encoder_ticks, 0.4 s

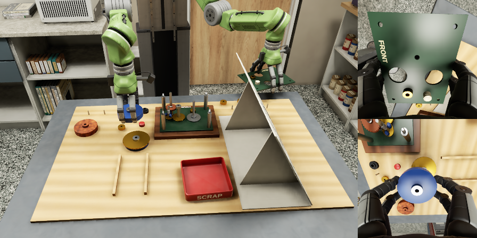R joints -2 17 62 21 43 -123 50, 614 -176 129, 1 0 -100, 100 -9 1, 68, tips 19 -43 146, 18 41 146, -18 41 146, -18 -42 146. L joints 31 -29 71 64 49 -133 -147, 394 383 66, 0 0 -100, 97 25 0, 126, tips 18 74 145, 18 -76 144, -18 -76 144, -18 73 145. Torso joints 796. Base. Camera 1405 -113 698, -78 10 -61, 14 99 -2
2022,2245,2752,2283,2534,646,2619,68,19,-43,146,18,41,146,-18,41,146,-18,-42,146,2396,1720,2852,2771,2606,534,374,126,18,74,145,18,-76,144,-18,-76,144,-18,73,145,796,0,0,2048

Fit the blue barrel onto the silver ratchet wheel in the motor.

1902,2217,2864,2228,2571,590,2775,53,18,-10,138,18,-12,125,-18,-12,125,-18,13,124,2396,1717,2856,2772,2609,530,376,119,18,20,148,19,-10,146,-17,-7,145,-17,16,148,796,0,0,2048
